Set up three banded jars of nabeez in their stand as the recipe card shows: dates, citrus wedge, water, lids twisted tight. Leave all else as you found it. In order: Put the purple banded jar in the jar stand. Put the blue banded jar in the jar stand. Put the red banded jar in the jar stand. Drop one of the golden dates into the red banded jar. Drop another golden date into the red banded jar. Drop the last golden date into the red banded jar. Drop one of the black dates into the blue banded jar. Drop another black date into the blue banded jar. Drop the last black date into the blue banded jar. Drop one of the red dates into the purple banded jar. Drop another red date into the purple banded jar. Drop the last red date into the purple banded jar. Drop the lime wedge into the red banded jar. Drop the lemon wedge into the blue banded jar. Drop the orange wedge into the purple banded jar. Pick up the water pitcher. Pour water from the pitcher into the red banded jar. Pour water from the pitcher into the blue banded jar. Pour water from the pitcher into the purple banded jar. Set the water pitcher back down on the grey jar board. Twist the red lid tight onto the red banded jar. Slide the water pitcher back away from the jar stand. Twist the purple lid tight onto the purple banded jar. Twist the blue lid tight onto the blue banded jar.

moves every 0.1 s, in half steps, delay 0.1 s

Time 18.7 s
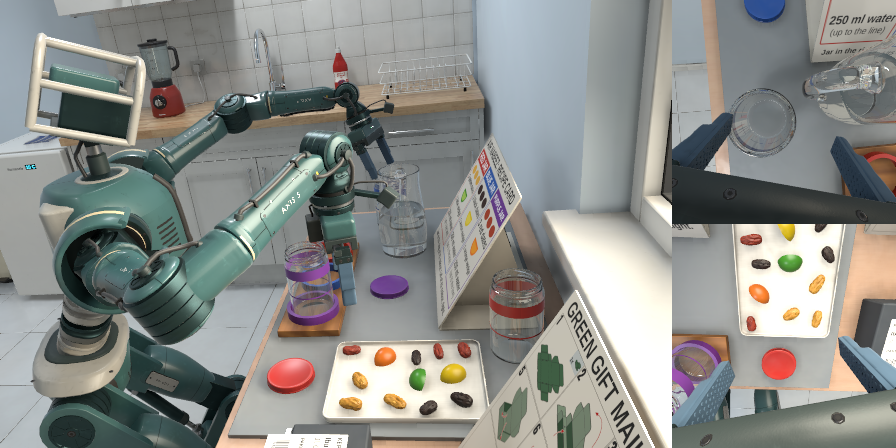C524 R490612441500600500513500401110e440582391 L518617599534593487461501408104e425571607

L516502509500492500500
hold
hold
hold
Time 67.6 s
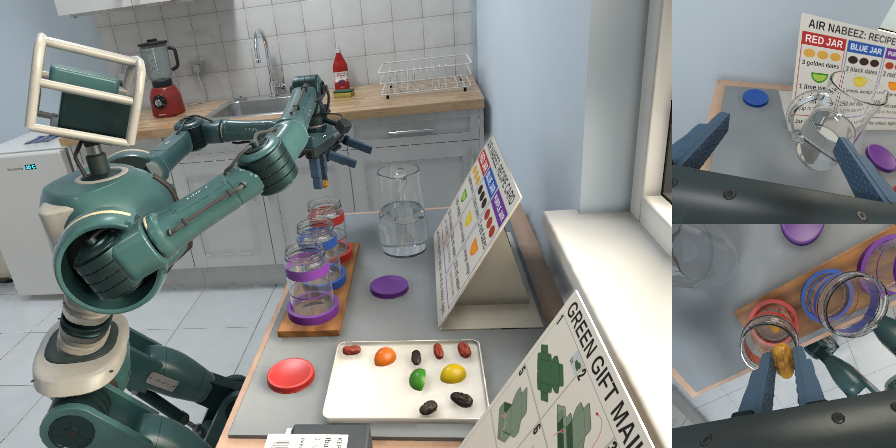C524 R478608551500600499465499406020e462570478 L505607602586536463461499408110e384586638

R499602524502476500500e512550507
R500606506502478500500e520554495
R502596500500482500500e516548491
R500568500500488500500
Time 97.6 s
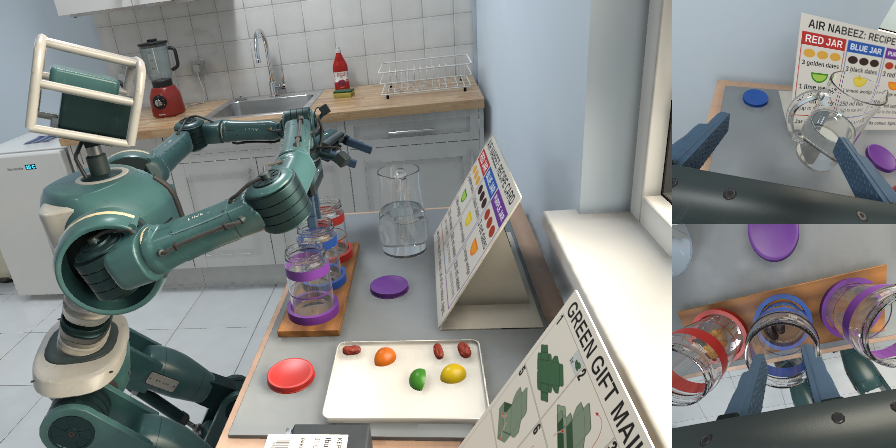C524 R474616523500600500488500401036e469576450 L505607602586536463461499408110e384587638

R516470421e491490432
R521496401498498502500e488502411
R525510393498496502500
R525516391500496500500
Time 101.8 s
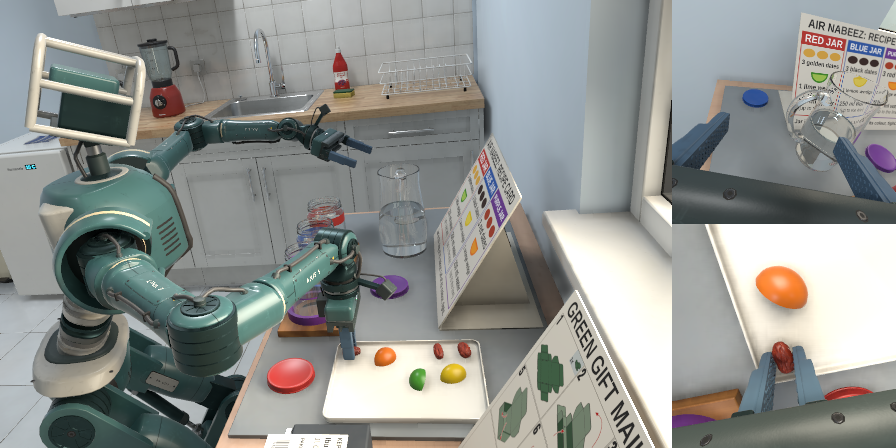C524 R487658458500600500486500401019e447598395 L505607602586536463461499408110e384587638

R500500500500500500497
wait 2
R500484500
R500462500
R498432500
R498410502e502470504
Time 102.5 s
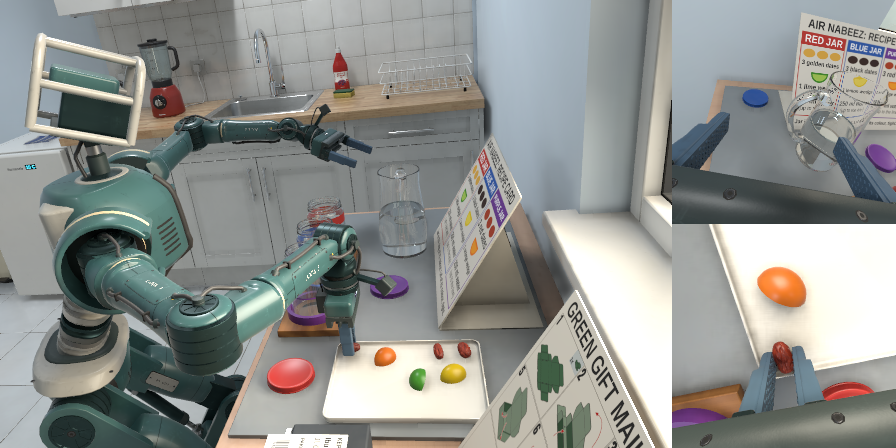C524 R487654458499600500486500401019e447597395 L505607602586536463461499408110e384587638

R495398512e506462508
R489396525e515462517
R478402541e523462529
R471412558
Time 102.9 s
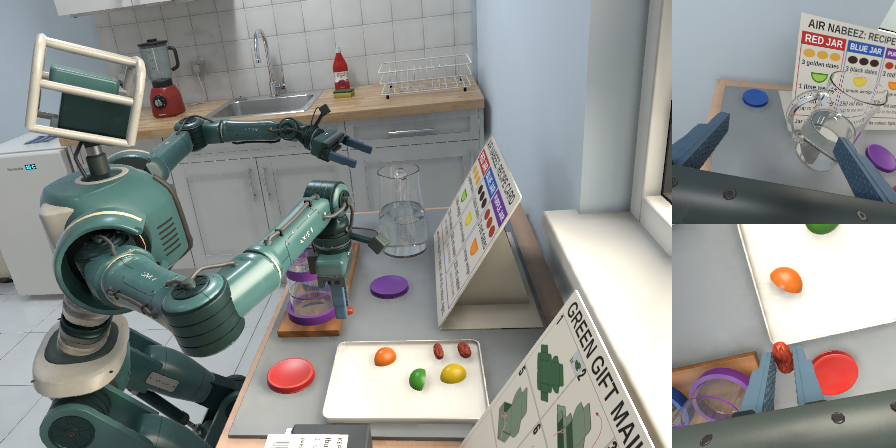C524 R486634461500600500486500401019e448590397 L505607602586536463461499408110e384587638

R464428572
R458440582
R454450588
R454456586
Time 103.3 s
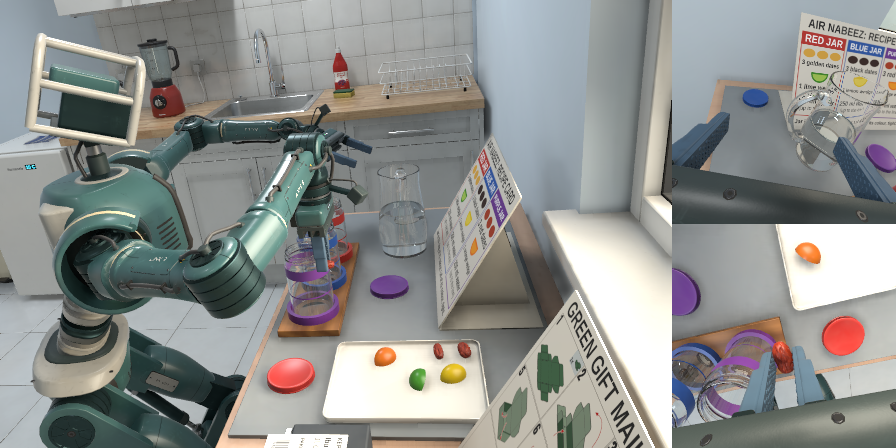C524 R479618475500600500486500401019e455583407 L505607602586536463461499408110e384587638

R462480576
R469510562e520484545
R480552539
R491580518500498500500
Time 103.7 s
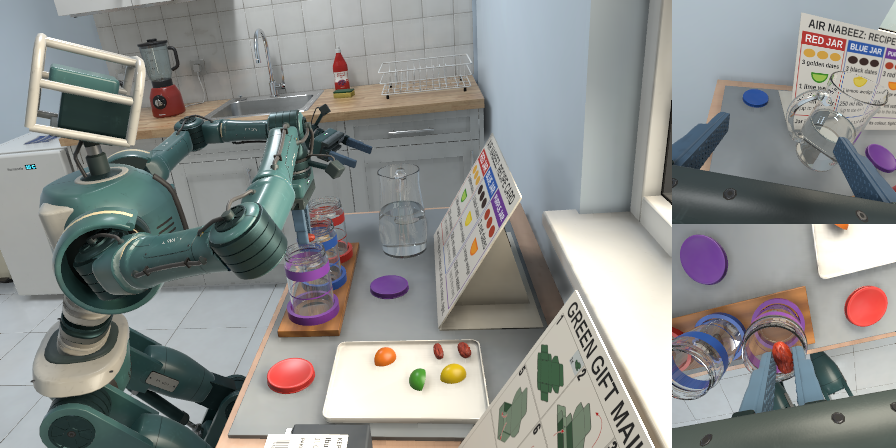C524 R471614491500600500486500401019e461577419 L505607602586536463461499408110e384586638

R496596504
R500590500
R500566500
R500540500
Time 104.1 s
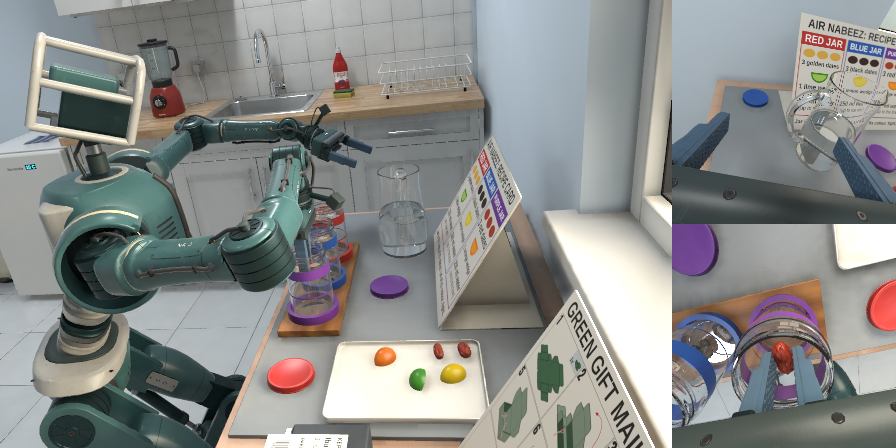C524 R469632493500600499487499401019e463585419 L505607602586536463461499408110e384586638

R500518500
hold
R500500500
hold
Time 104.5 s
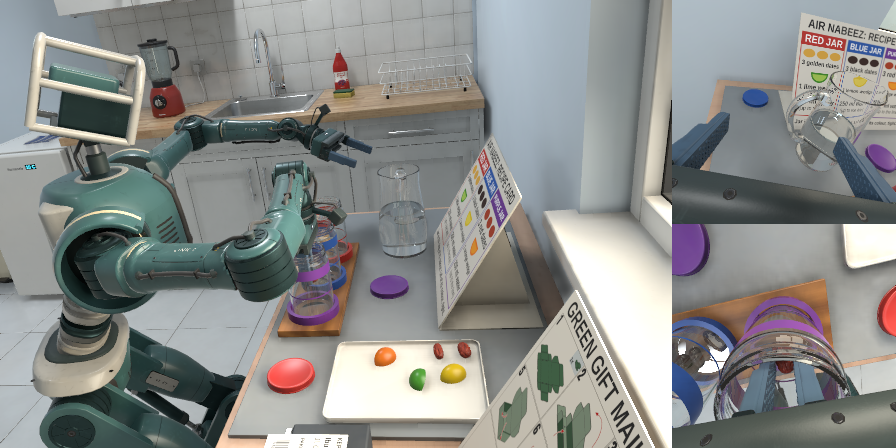C524 R469637493500600500487499401019e464587419 L505607602586536463461499408110e384586638

R500500500500500500510
hold
hold
hold
R500496500
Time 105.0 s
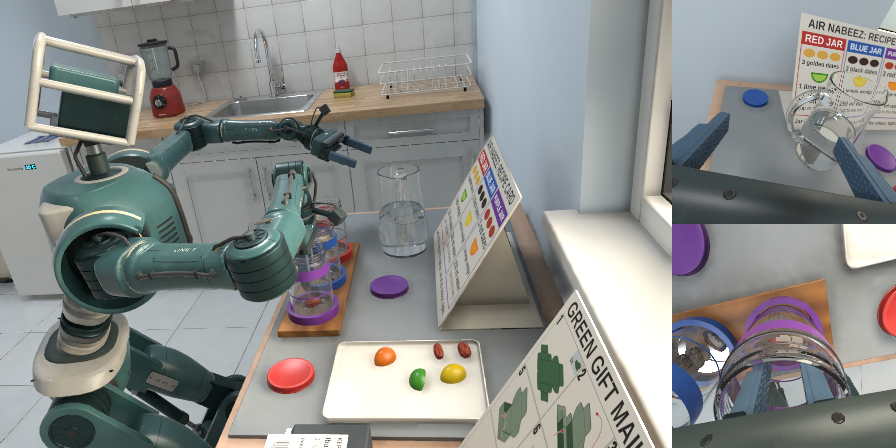C524 R469637493500600500487499401029e464587419 L505607602586536463461499408110e384586638

R500482500500506500500
R500462500500516500500
R500436500500526500500
R500416500500534500504e492452504
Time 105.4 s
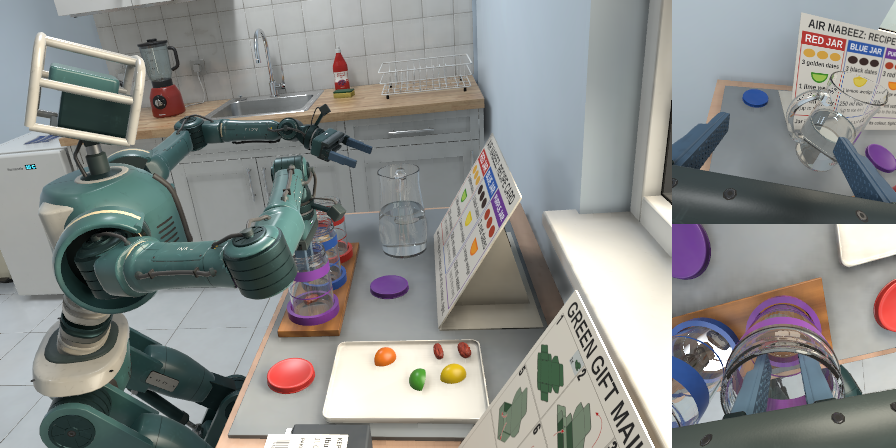C524 R469633493500600500482499402029e463586419 L505607602586536463461499408110e384586638

R506414496500538500500
R515428489500540500500
R535462476500538500500
R554494461500538500500
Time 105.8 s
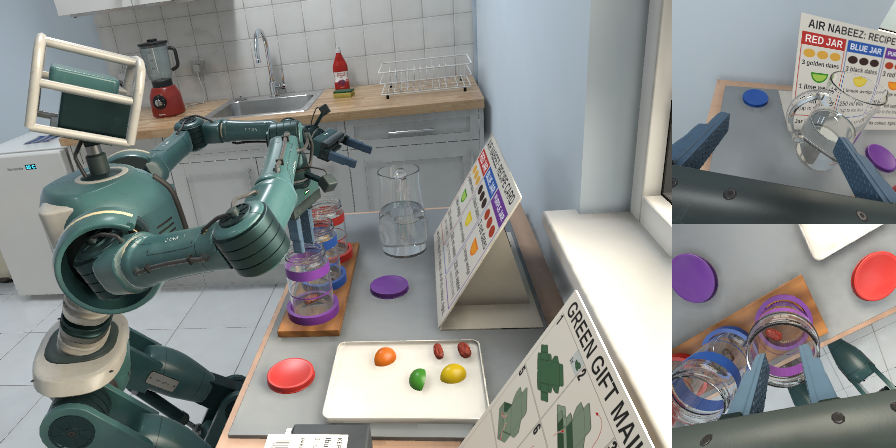C524 R471617492500600500457500410033e462577420 L505607602586536463461499408110e384586638

R570518449500540500500
R579530442500544500500
R585534440500544500500
R585534440500544500500
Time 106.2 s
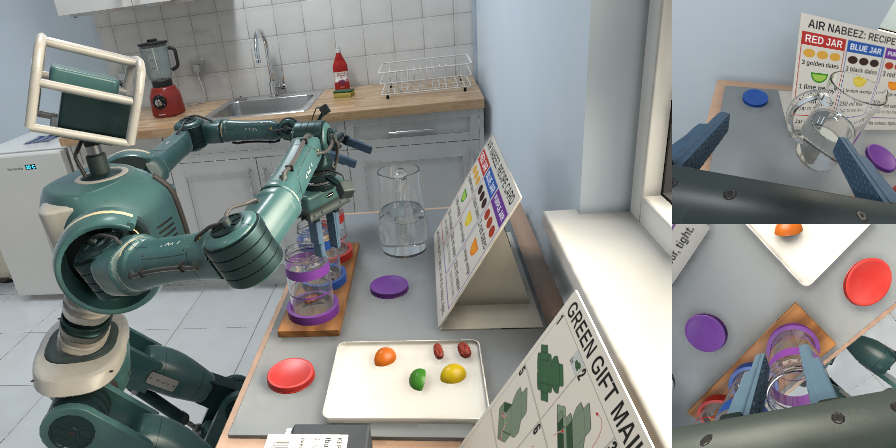C524 R486619481499600500429499430033e459581413 L505607602586536463461499408110e384586638

R583538440500544500500
R581544442500544498500e495514488
R579550444500544498500
R577552444500544498500
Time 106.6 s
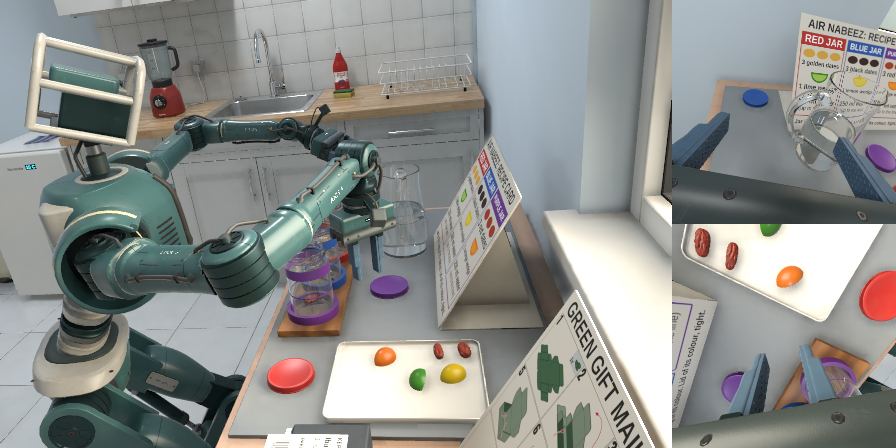C524 R502627470499600500412499452033e458584410 L505607602586536463461499408110e384586638

R575558446500544500500
R572562450500542498500
R564562457498540498500
R554556461498536498500
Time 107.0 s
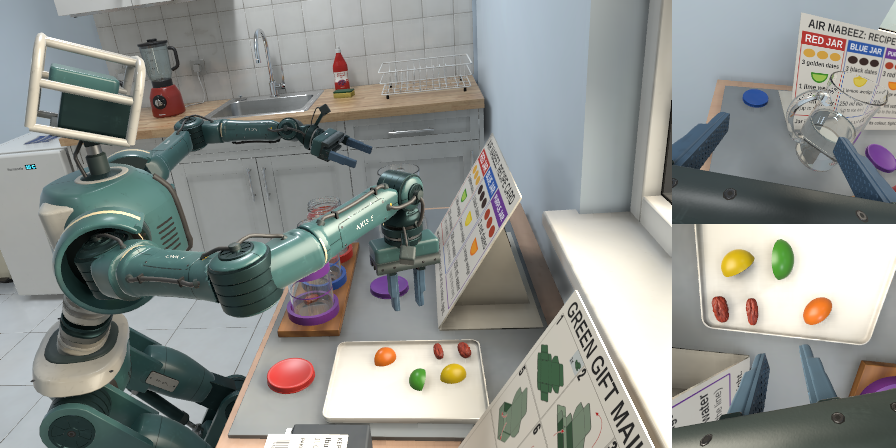C524 R517638458499600501402499482033e459589411 L505607602586536463461499408110e384586638

R539540474500524498500
R523524485500514498500
R512510493
R504502500500502500500
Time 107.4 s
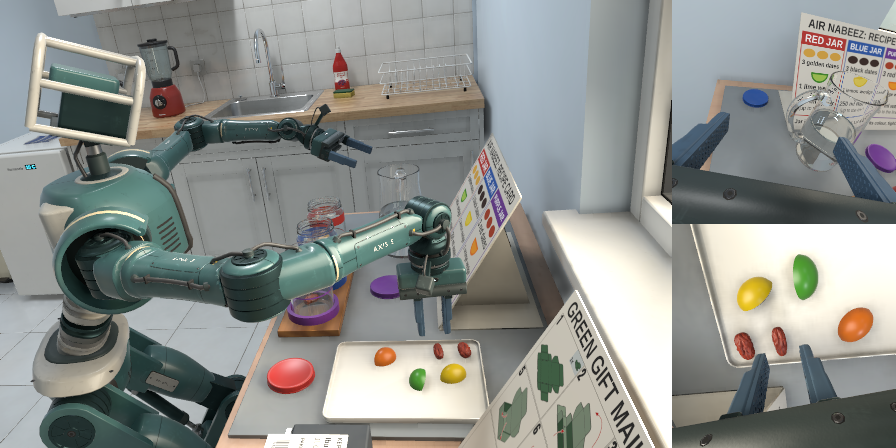C524 R526647452500600500400500502033e461592414 L505607602586536463461499408110e384586638

hold
hold
R500500500
hold
R500506500
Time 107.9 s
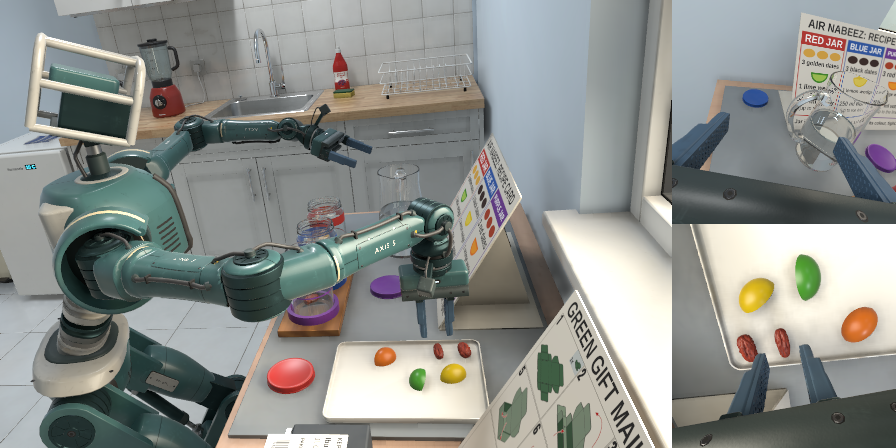C524 R526648452500600500400500503033e462593414 L505607602586536463461499408110e384586638

R500516500
R502530500
R502542500e498508500
R500542500
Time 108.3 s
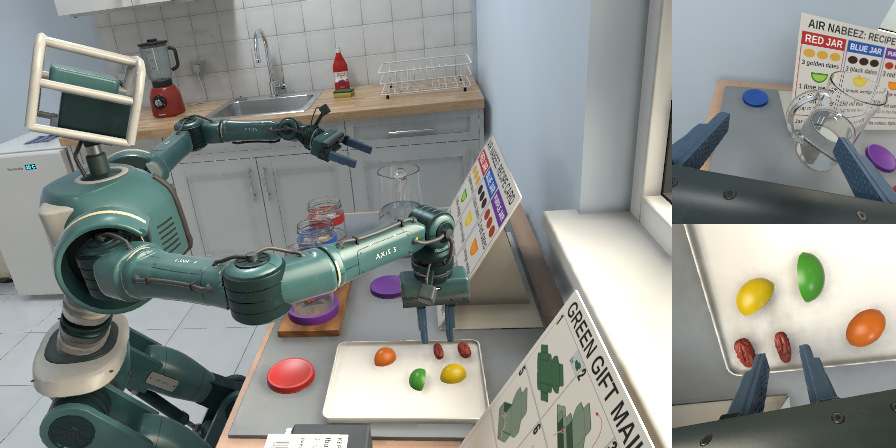C524 R527652452500600500400500503033e462594415 L505607602586536463461499408110e384586638

R500532502
R500520502
hold
hold
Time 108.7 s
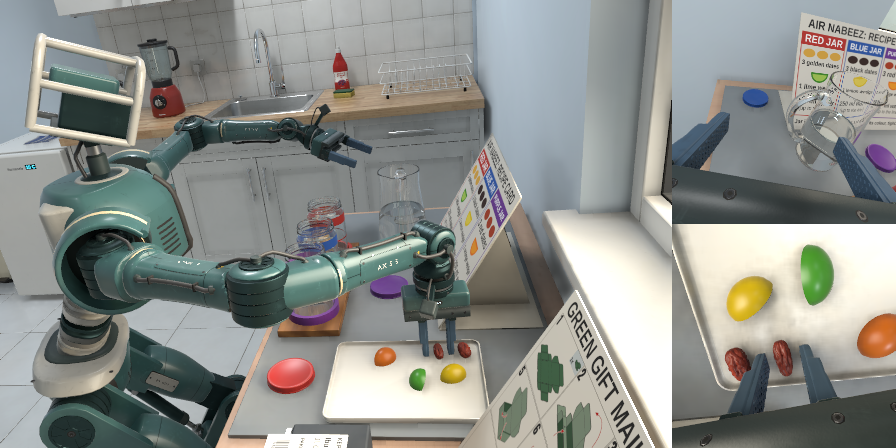C524 R527658452500600500400500503033e462596415 L505607602586536463461499408110e384587638

R500500500500502500497
hold
hold
R500500500500500500497
hold
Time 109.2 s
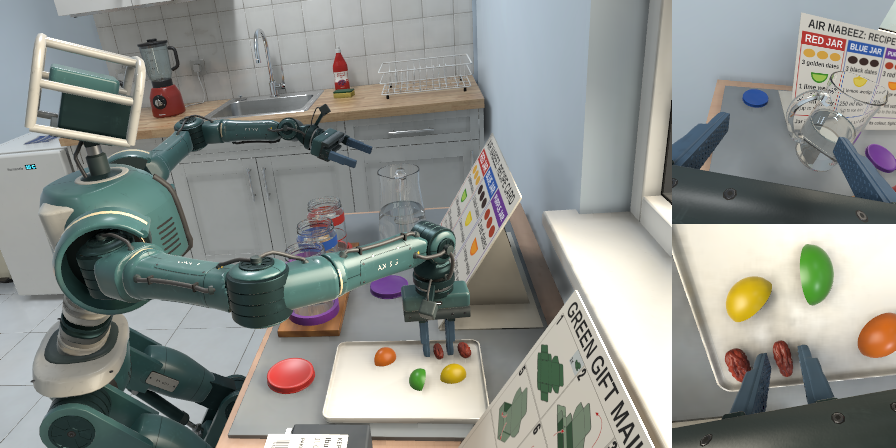C524 R527658452500600500400500503030e462596415 L505607602586536463461499408110e384587638

R500500500500500500497
hold
R500500500500500500497
hold
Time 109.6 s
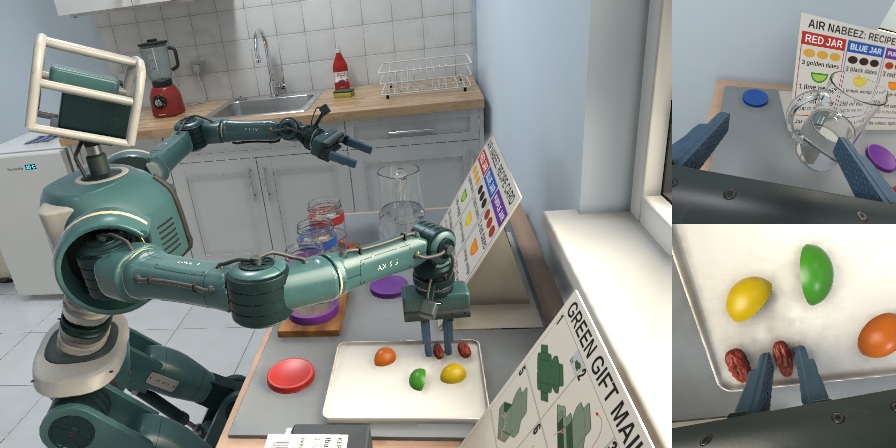C524 R527658452500600500400500503024e462596415 L505607602586536463461499408110e384587638

R500500500500500500497
hold
R500500500500500500497
hold
hold
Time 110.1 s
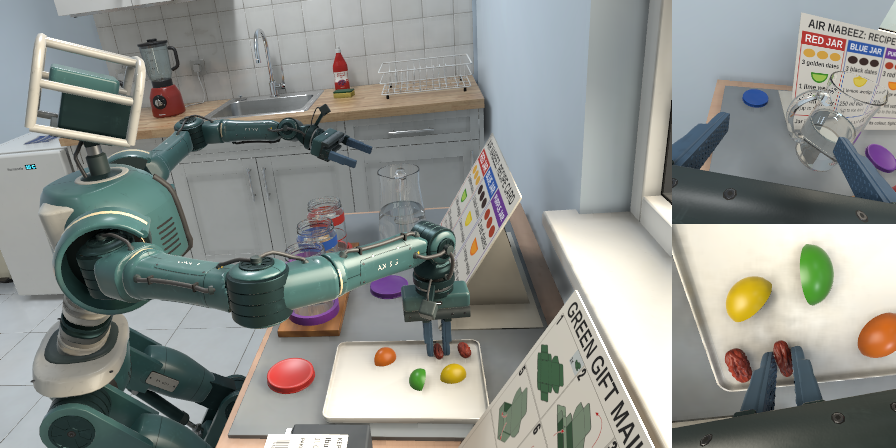C524 R527658452500600500400500503017e462596415 L505607602586536463461499408110e384587638

R500500500500500500497
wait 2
R500482500
R498462500
R494434504
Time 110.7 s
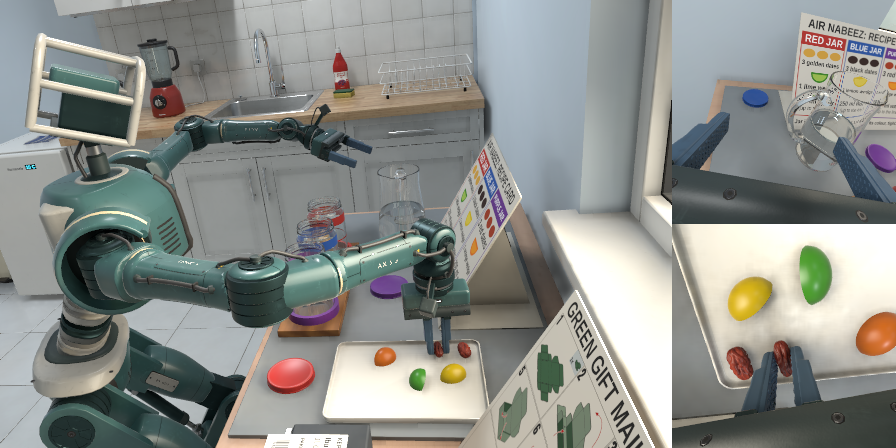C524 R527656452500600500400500503016e462596415 L505607602586536463461499408110e384587638

R487416511500496500500
R465414524500482500500
R444426537500466500500
R430442549500456500500e485476481
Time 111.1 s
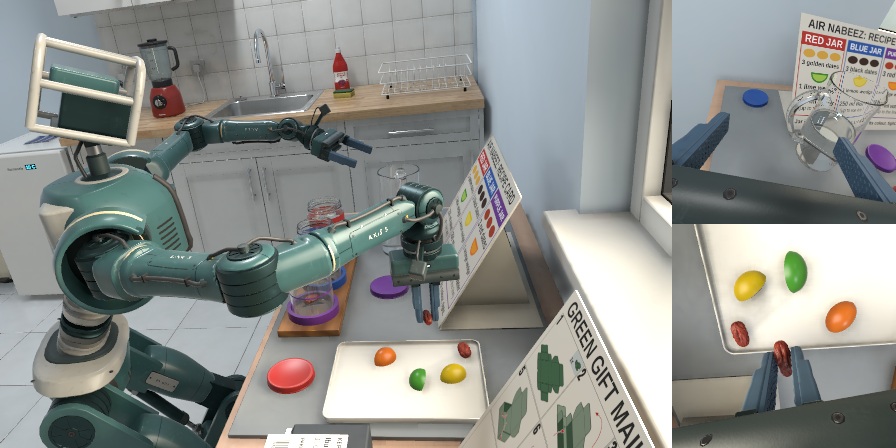C524 R522640456500600500400500495016e461590413 L505607602586536463461499408110e384587638

R423454556500454500500e487478485
R419462558500454500500e489480489
R417462558500454502500
R417460560500454502500
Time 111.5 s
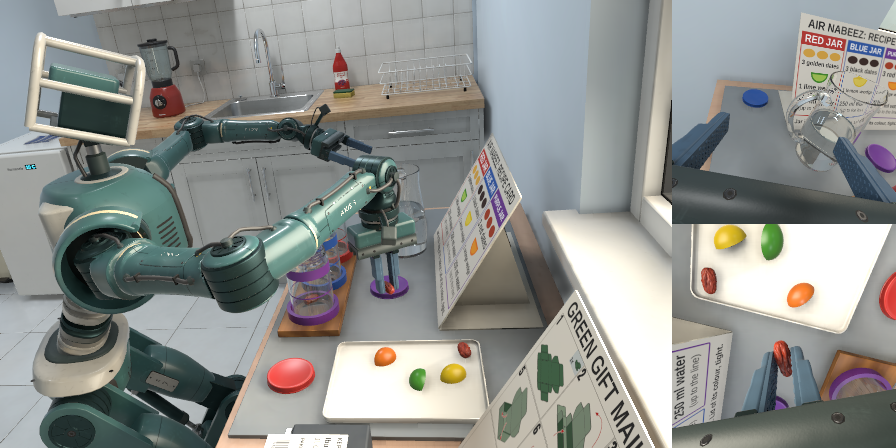C524 R505630467501600500407501463016e458585410 L505607602586536463461499408110e384586638

R419462560500456502500
R419462560500456502500
R419462560500454502500
R419460560500454500500e507472524
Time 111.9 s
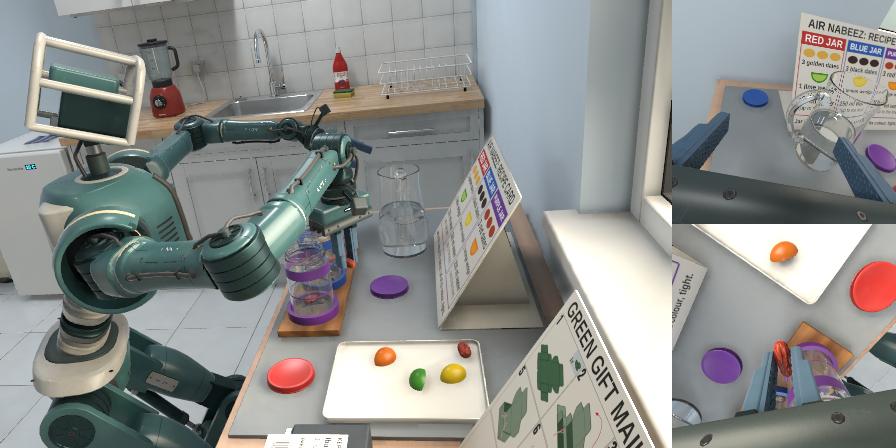C524 R488621480500600500424500435016e459582412 L505607602586536463461499408110e384586638

R421464556500456500500
R430478549500458502500
R446500539500458502500
R467536524500460502500
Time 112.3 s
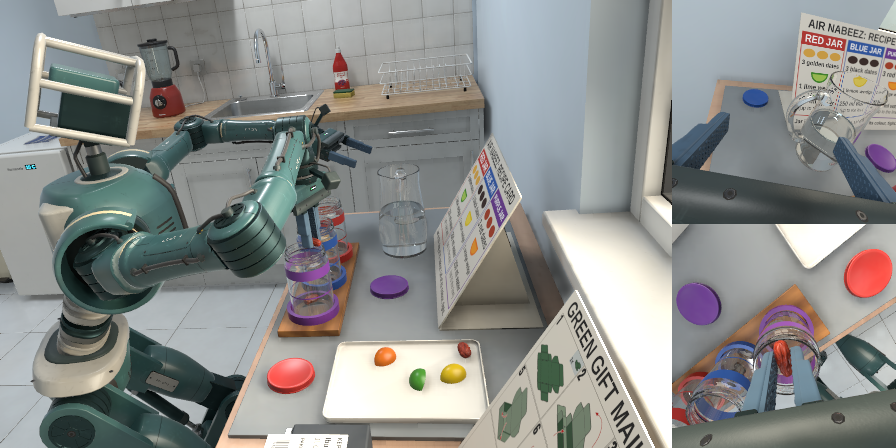C524 R473615491500600500449500414016e461577418 L505607602586536463461499408110e384586638

R485568513502460502500
R496586504502462500500
R500584500500464500500
R500564500500472500500
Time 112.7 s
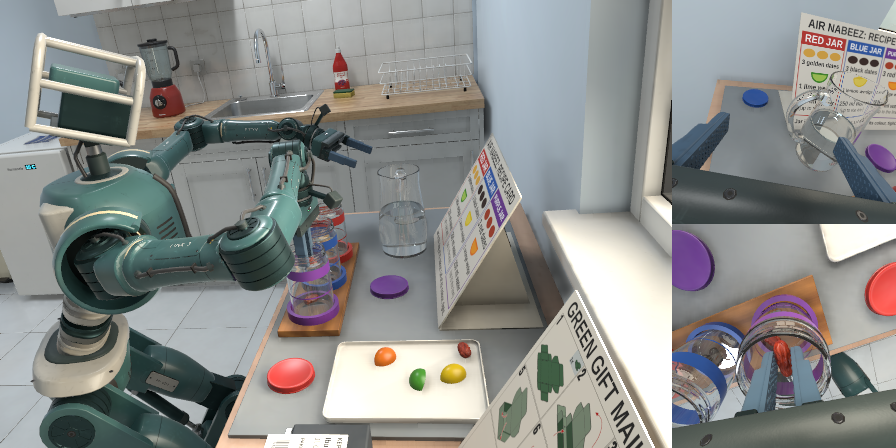C524 R469629493500600500476500403016e463583419 L505607602586536463461499408110e384586638

R500540500500484500500
R500518500500492500500
hold
hold
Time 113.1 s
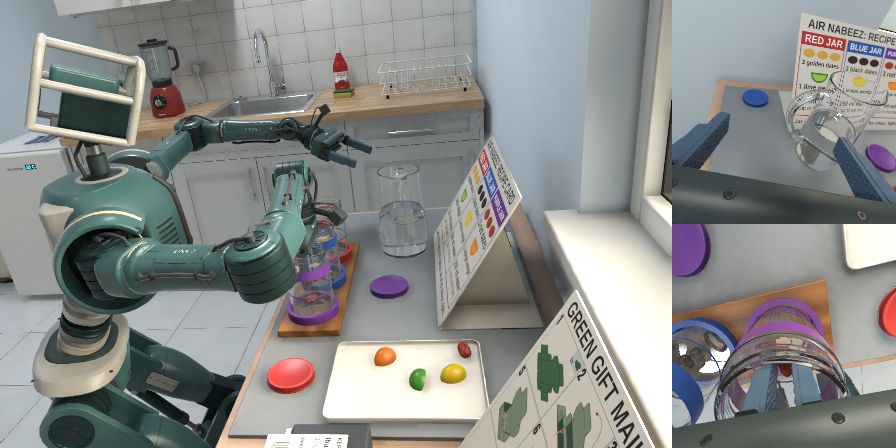C524 R469637493500600500487500401016e463588419 L505607602586536463461499408110e384586638

hold
R500500500500502500510
hold
R500500500500500500500
hold
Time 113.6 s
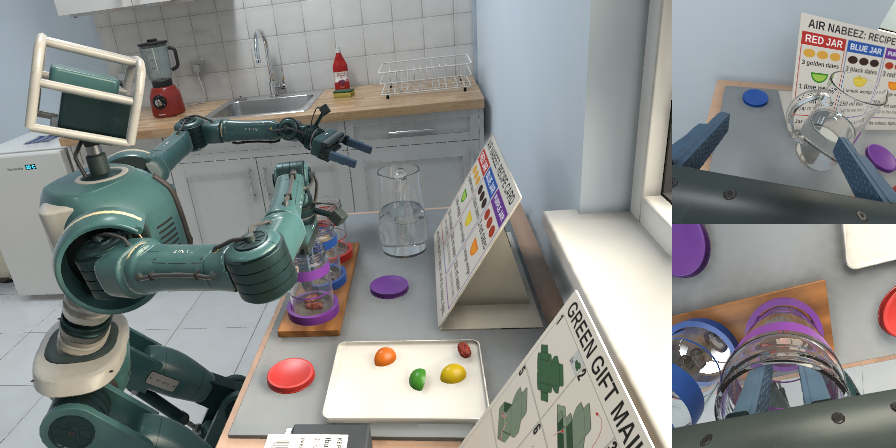C524 R470637493500600500486500401026e463588419 L505607602586536463461499408110e384586638

R500490500500496500500
R500474500500490500500e498482500
R500450500500478500500
R500424500500466500500
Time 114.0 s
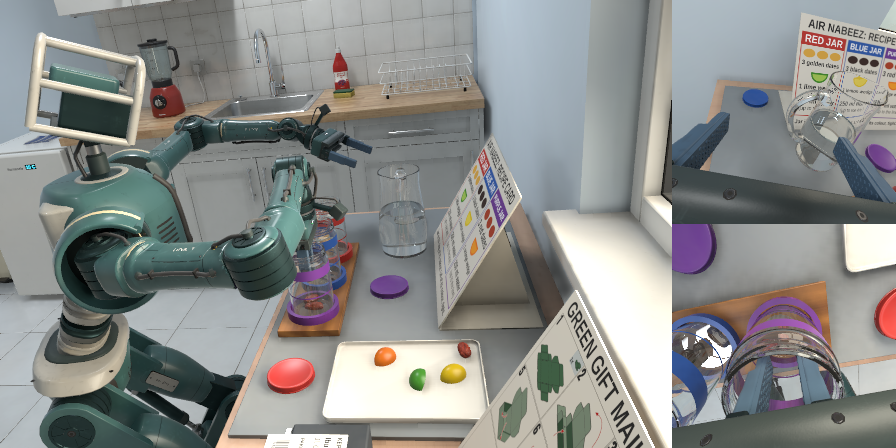C524 R470633493500600500492500400026e463586419 L505607602586536463461499408110e384586638

R504412498500460500511
R510416494500458500500
R525440483500458500500
R547472470500458500500e487484485
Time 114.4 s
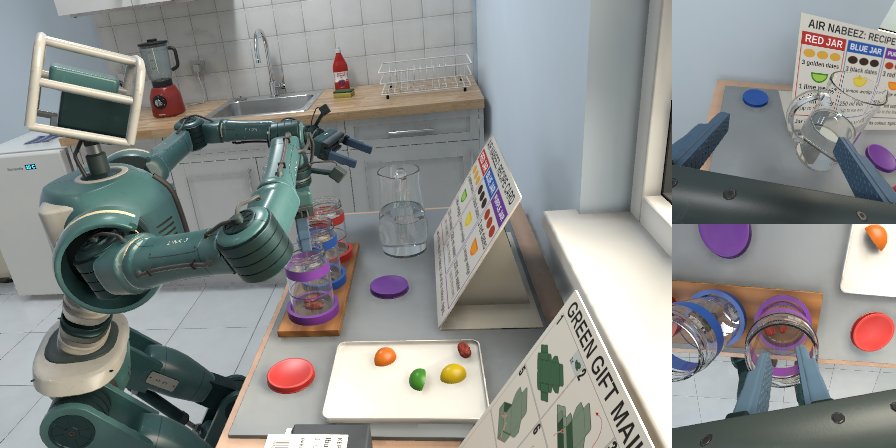C524 R471616492500600501521501402026e463580420 L505607602586536463461499408110e384586638

R568498459500456500500e485492475
R584512450500454500500e489508475
R589518446500454500500e495520480
R591520443498452498500e497520486
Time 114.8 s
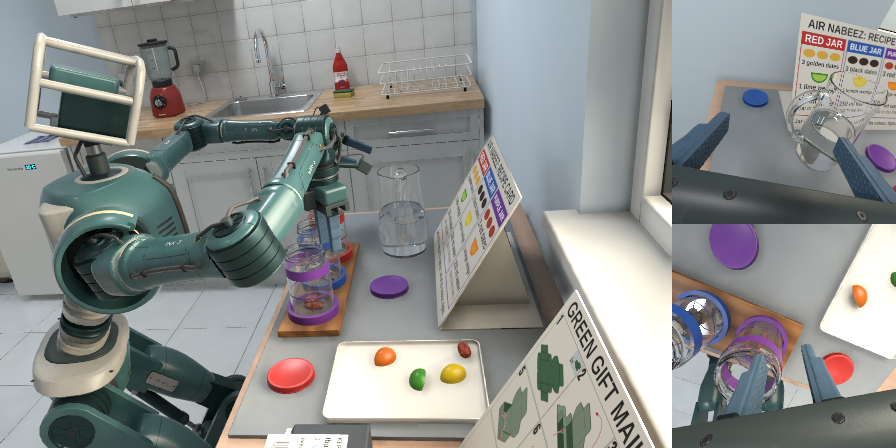C524 R486616483499600501550501414037e460579416 L505607602586536463461499408110e384586638

R589522444498452498500
R589526444500452498500
R589532446500452498500
R587540446500450498500
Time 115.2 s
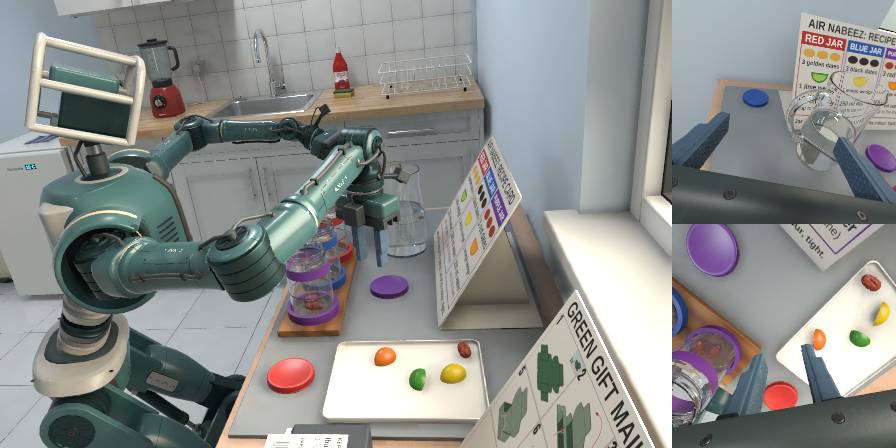C524 R505621471499600501577501436037e460583414 L505607602586536463461499408110e384586638

R584548450498450498500
R580556452498450498500
R576562456500450498500
R572570456500452498500
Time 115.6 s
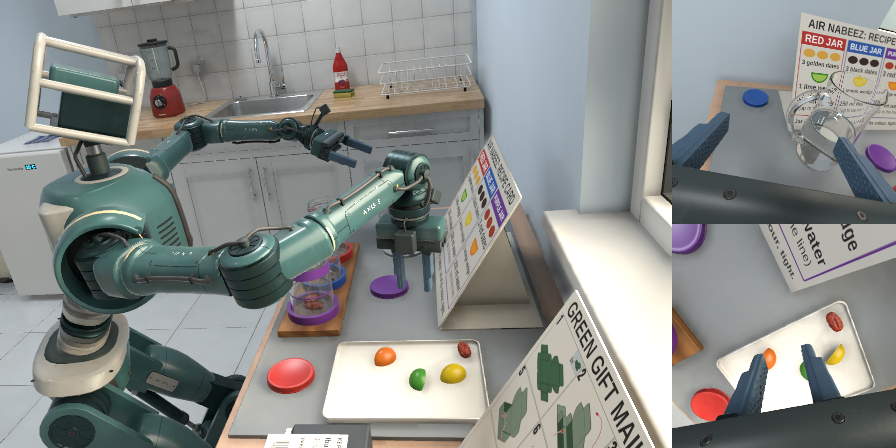C524 R522631460499600500594501467037e462588416 L505607602586536463461499408110e384586638

R568570461500454498500
R560564465500458498500
R545550476500468498500
R529532485498480498500
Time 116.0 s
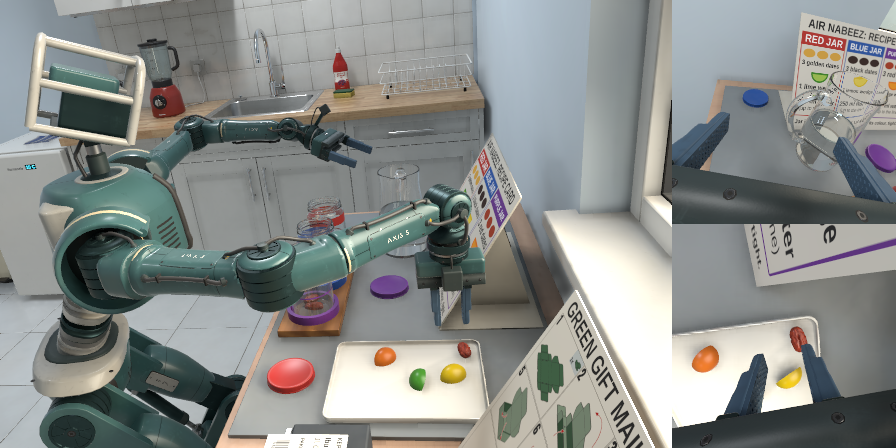C524 R535644452499600501600501497037e465594422 L505607602586536463461499408110e384586638

R516516493498488498500
hold
hold
hold
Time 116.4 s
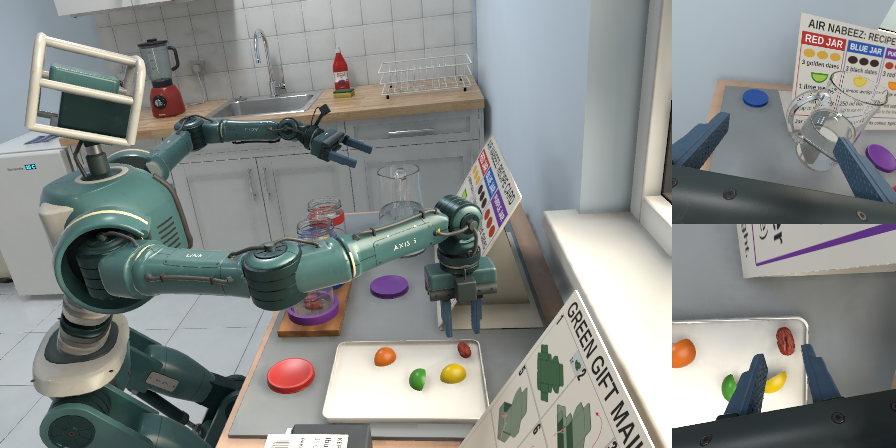C524 R537647450500600500600500505037e467596425 L505607602586536463461499408110e384586638

R502516502500502500500
R504534502
R504544502
R502538500502502500497
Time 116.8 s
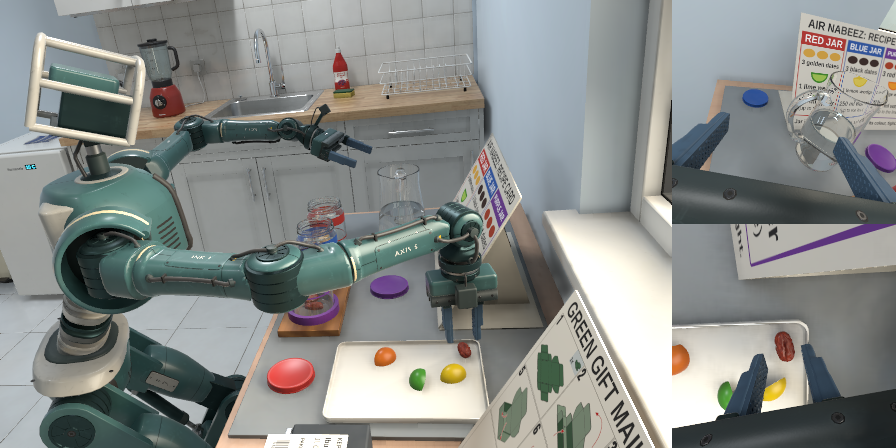C524 R538652451500600500600500504037e467597426 L505607602586536463461499408110e384586638

R500524500
R498508500500502500497
R494500500
R494500498500500500497
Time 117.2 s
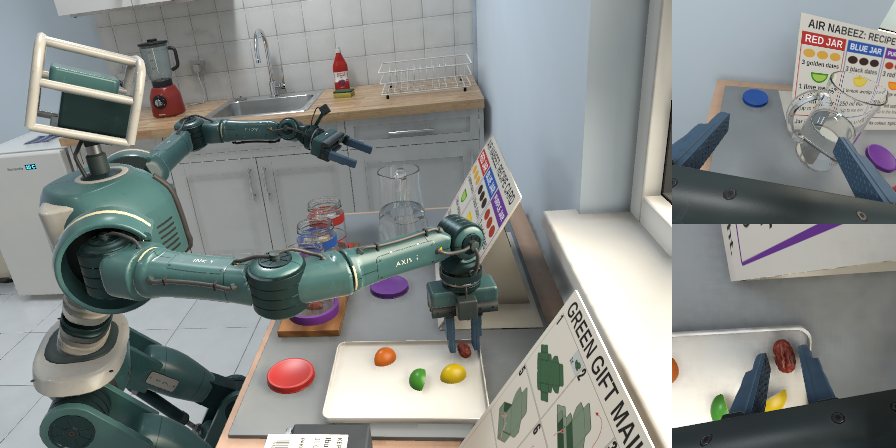C524 R538656451500600500600500503031e467600426 L505607602586536463461499408110e384586638

R496504498
R500508500
R500510500
R500510500
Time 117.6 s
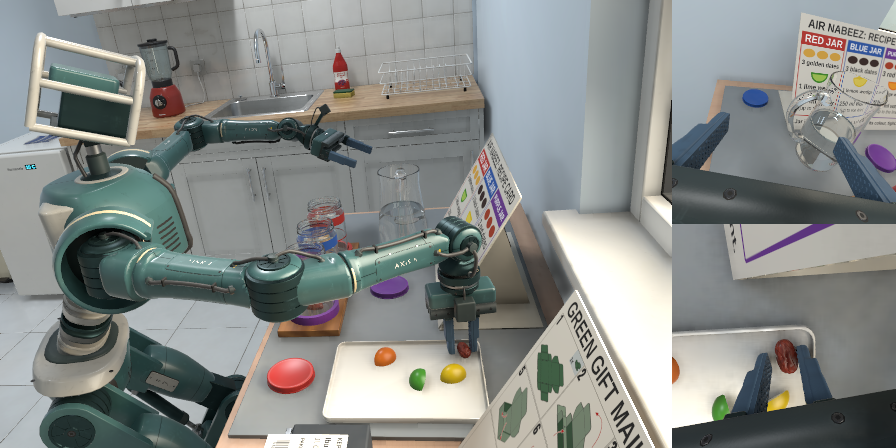C524 R537657451500600500600500503028e467600425 L505607602586536463461499408110e384586638

hold
hold
R500500502500500500497
hold
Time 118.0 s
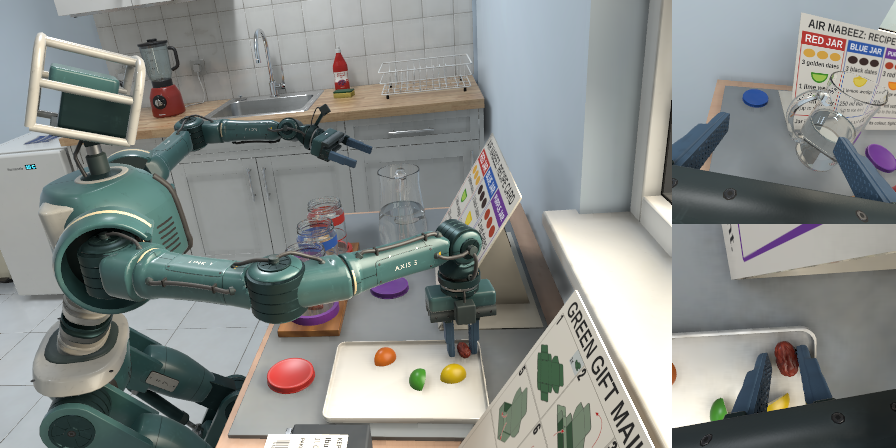C524 R537658450500600500600500503028e467601425 L505607602586536463461499408110e384586638

R500500500
R500500498500500500497
hold
R500500500500500500497
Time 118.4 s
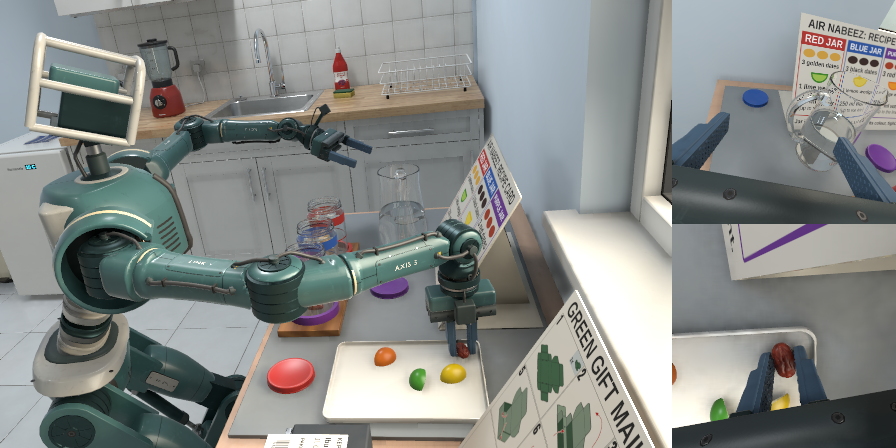C524 R537658451500600500600500503022e467601425 L505607602586536463461499408110e384586638

hold
hold
R500500500500500500497
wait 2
R500480500
R498456502
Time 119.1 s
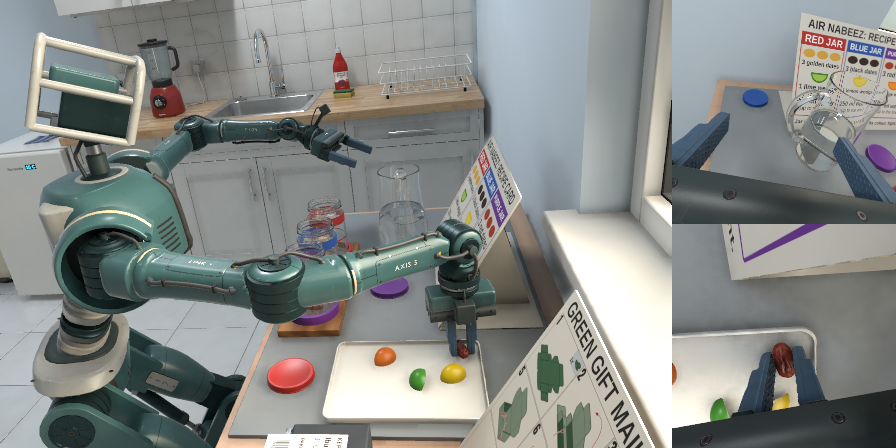C524 R537658451500600500600500503020e467601425 L505607602586536463461499408110e384586638

R488430509500506500500
R475420517500514500500e491460480
R449426531500528500500
R424440546500542500500
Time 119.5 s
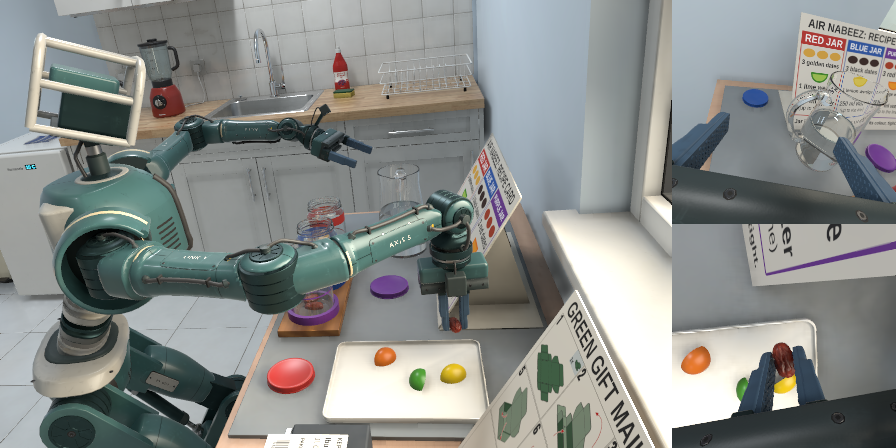C524 R534644453500600500600500496020e466595423 L505608602586536463461499408110e384587638

R413450554500548502500
R411452556500550502500
R411452556500550502500
R409452557500550502500
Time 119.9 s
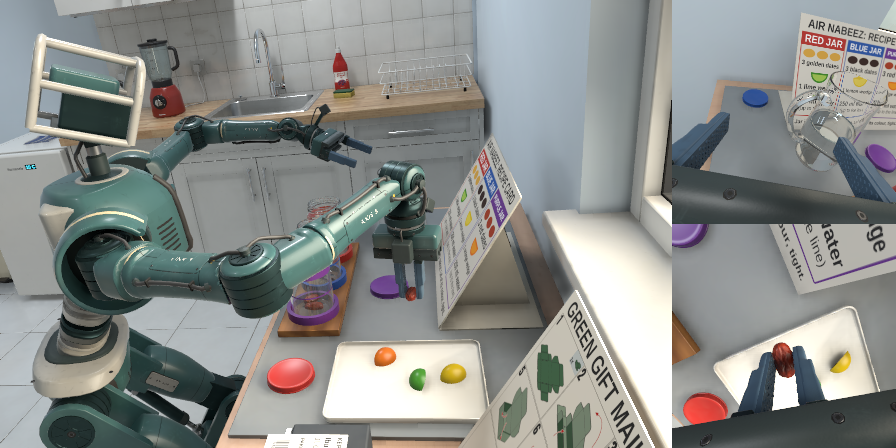C524 R516633464500600500593500462020e462591415 L505607602586536463461499408110e384587638

R409452557500550502500e494476494
R409452557502552502500e496474498
R409452557502552502500e500472508
R411452556500550502500e503468516
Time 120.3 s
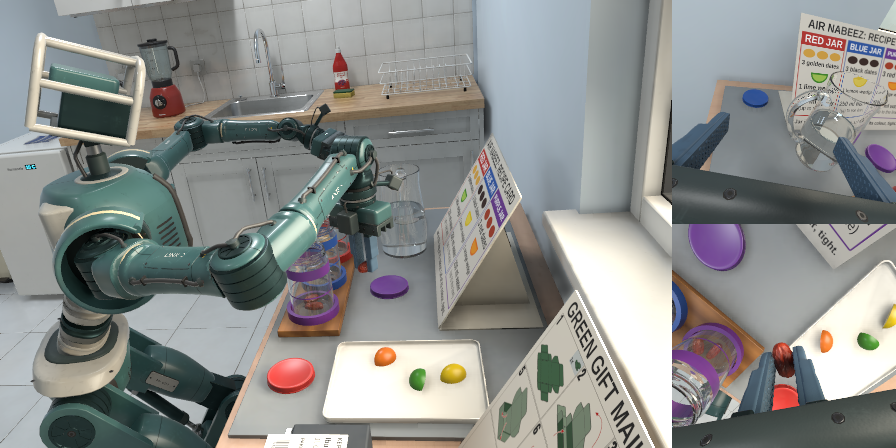C524 R497622476500600500573500432020e460586413 L505607602586536463461499408110e384586638

R411452558500550502500e501454520
R411456558500550502500e499446522
R418474552500552502500
R430500544500554502500
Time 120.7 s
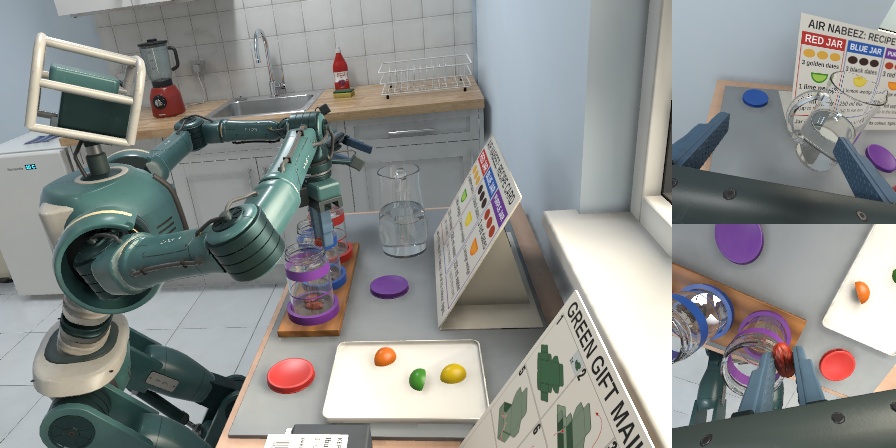C524 R478613488500600500544500410020e460577417 L505607602586536463461499408110e384586638

R453542530502554500500
R475578517502552500500
R492596506500550502500
R498594502500544502500
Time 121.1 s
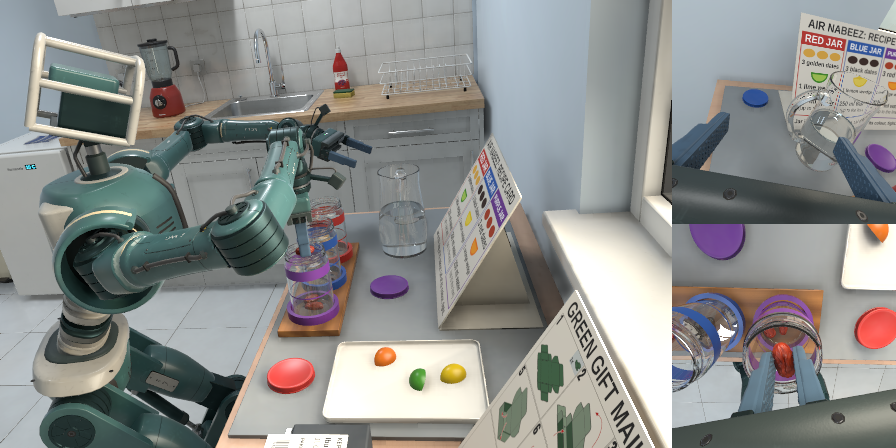C524 R470624493500600500507500400020e461577419 L505607602586536463461499408110e384586638

R500570500502530500500
R500542500502518500500
R500518500500508500500
R500506500
